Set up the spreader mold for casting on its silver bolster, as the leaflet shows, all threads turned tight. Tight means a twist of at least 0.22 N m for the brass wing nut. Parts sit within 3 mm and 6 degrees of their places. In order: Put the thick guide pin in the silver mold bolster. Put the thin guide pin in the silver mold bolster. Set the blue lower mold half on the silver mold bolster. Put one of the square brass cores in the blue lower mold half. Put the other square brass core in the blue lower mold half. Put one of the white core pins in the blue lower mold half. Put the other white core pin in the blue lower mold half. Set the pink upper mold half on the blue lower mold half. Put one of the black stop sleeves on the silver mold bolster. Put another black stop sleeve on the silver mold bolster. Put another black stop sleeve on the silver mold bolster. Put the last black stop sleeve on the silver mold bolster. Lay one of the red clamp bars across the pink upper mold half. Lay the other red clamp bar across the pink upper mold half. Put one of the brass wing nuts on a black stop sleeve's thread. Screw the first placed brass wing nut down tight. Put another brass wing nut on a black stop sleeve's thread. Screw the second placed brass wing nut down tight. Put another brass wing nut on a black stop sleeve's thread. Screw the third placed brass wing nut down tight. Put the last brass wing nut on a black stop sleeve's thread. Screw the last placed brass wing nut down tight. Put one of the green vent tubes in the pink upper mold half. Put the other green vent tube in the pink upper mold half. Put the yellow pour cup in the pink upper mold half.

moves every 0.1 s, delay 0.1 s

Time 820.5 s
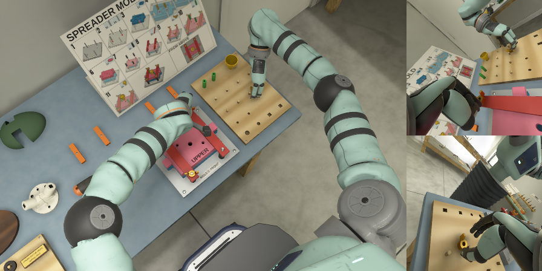C570 R539730375500600497489497401033t512517604i517562605m503562605e575672339 L486715345500600499492499400000t518463568i514460605m505463562e454639262

L491503501
L486501504
L488500510
L495499515
L504499515
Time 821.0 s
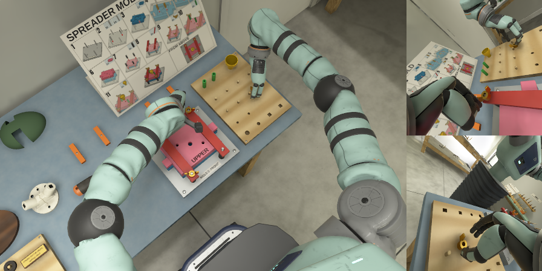C570 R539730375500600497489497401033t512517604i517562605m503562605e575672339 L482716350500600499492499400000t518463568i515462604m505463562e455645263

L512499512i499497501
L517499506
L520499499i499496501
L518498490e504489502
L514498483501500500500i500498501
